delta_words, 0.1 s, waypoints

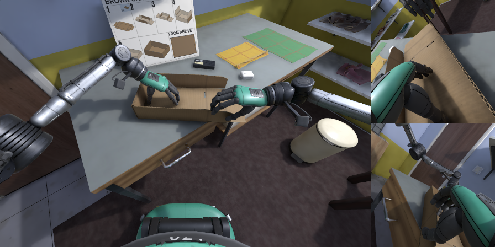R 123 361 284, -59 80 1, -80 -59 2, 55, tips 15 12 124, 21 81 125, 4 82 125, -13 82 121, -27 85 109. L -97 423 399, 3 100 1, -100 3 3, 96, tips 15 13 123, 21 -106 124, 4 -106 126, -13 -107 121, -28 -104 102. Base. Head 0 44. Camera 1218, 0 82 57, 100 0 0

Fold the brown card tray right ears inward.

R left 2 down 1 away 36 cw 1 open 1t500500500i500499500m500500500r500499500 L down 6 cw 1 close 1t500497501i500499499m499497499r500500500l500501501 B500500500 E498500
